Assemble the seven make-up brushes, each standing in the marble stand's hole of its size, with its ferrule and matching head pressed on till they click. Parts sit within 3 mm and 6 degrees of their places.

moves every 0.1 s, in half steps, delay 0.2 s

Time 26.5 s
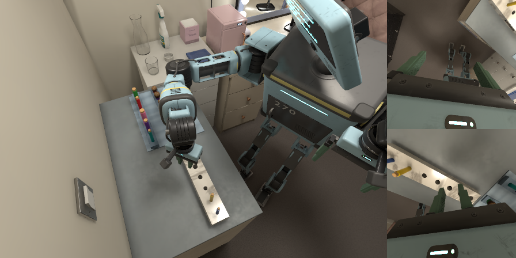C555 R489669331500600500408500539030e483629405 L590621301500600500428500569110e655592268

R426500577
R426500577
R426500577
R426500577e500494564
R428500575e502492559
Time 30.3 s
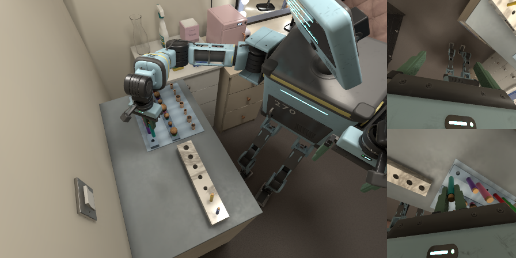C555 R457664365500600500408500539014e480628437 L590621301500600500428500569110e655592268

R580516422
R580516422
R580516424
R582516424e511504427
R580516424e515500427
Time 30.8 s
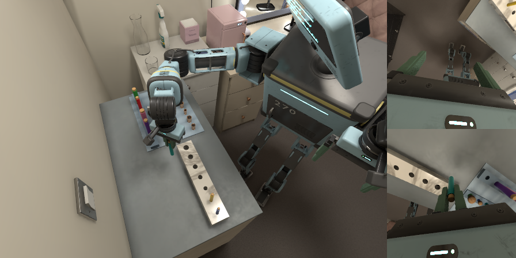C555 R479668345500600500408499539014e480629421 L590621301500600500428500569110e655592268

R580514424
R580514424
R578516427
R560512444
R540508462
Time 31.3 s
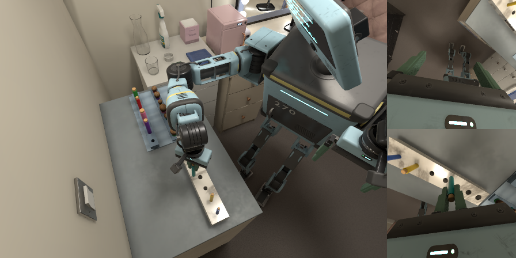C555 R501672324500600500408500539014e485631399 L590621301500600500428500569110e655592268

R520504482
hold
hold
hold
R498506500
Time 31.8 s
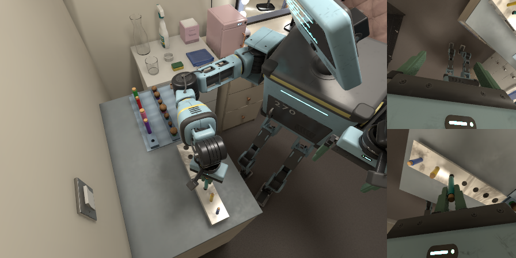C555 R511674315500600500408500539014e490632389 L590621301500600500428500569110e655592268

R496512500
R498520500
R500524500
R500532500e500510504
R498536500e500510504
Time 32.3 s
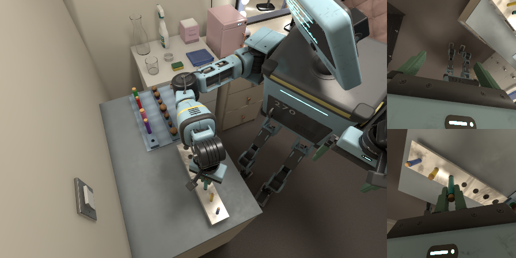C555 R511676315500600500408500539014e490633389 L590621301500600500428500569110e655592268

R500534500
R500526502
R500512500
hold
hold
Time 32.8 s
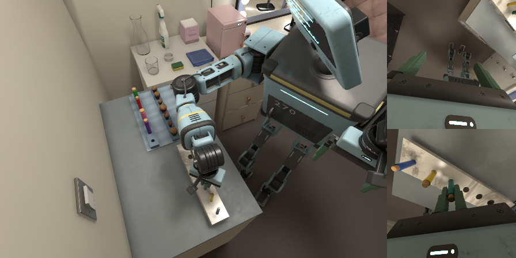C555 R511685315500600500408500539014e490637390 L590621301500600500428500569110e655592268

hold
R500500500500500500518
hold
hold
hold
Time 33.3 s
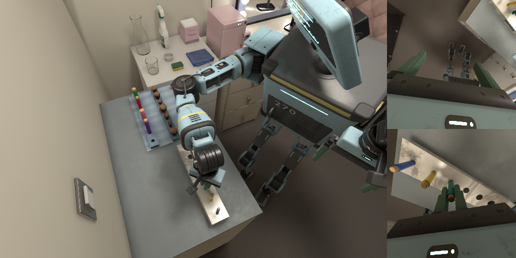C555 R511685315500600500408500539023e490637390 L590621301500600500428500569110e655592268

hold
hold
hold
R500498500
R500482500
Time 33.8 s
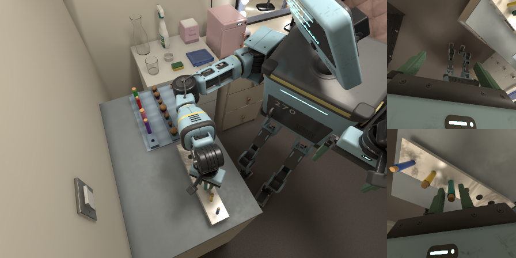C555 R511685315500600500408500539032e490637390 L590621301500600500428500569110e655592268

R500460500
R500444500
R497438506
R482444524
R463458547
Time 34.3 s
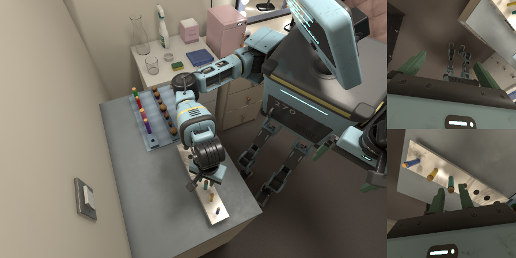C555 R510676315500600500408500539032e490633390 L590621301500600500428500569110e655592268

R447472569e469486569
R438482582e467490585
R433488586e471496592
R433490586e477498590
R435488586
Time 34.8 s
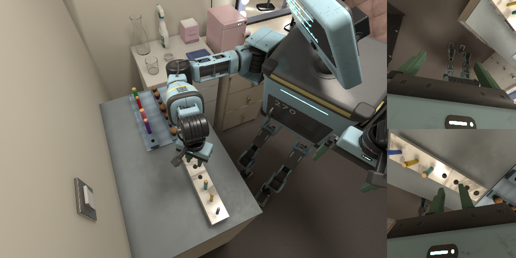C555 R498667331500600500408500539032e484629404 L590621301500600500428500569110e655592268

R433488586
R433492586
R433492586
R433494588
R435496586e508494581
